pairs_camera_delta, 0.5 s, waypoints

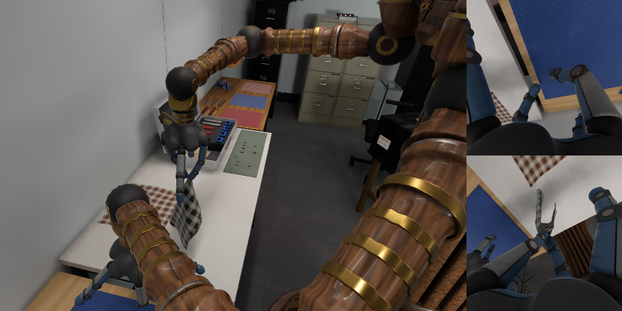R -145 54 872, -5 85 52, 100 4 2, 0, tips 0 -4 181, 115 0 177, -1 14 183, -115 0 177. L -226 336 716, -6 85 53, 31 52 -80, 32, tips 0 26 179, 146 0 157, 0 -26 179, -143 0 160. Base. Camera 1640, 6 -85 -53

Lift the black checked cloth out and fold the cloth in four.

R: position x=+0 y=+0 z=+0 thumb thumb_x=+0 thumb_y=+25 thumb_z=-15 index index_x=+0 index_y=+0 index_z=+0 middle middle_x=+1 middle_y=-39 middle_z=-27 ring ring_x=-1 ring_y=+0 ring_z=-1 | L: position x=+0 y=+0 z=+0 thumb thumb_x=+0 thumb_y=+0 thumb_z=+0 index index_x=+0 index_y=+0 index_z=+0 middle middle_x=+0 middle_y=+0 middle_z=+0 ring ring_x=-4 ring_y=+0 ring_z=-4 | base forward=+0 left=+0 turn_left=+0.0
